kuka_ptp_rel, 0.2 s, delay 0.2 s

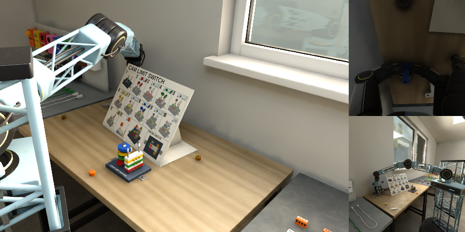R joints 49 74 31 46 -33 66 -132, 784 -563 10, 0 0 -100, -30 95 0, 13, tips 0 -20 158, 30 113 166, 0 16 160, -30 113 166. Torso joints 550. Camera -610 -166 636, 83 -37 -43, -39 -92 3

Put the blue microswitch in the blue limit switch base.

PTP_REL {A1 0.05, A2 -0.30, A3 0.05, A4 0.17, A5 0.05, A6 0.15, A7 0.03}
GRIP(0.0)
SET_index({index_x 0.0, index_y -3.8, index_z 2.3})
SET_ring({ring_x 0.0, ring_y -3.9, ring_z 2.4})
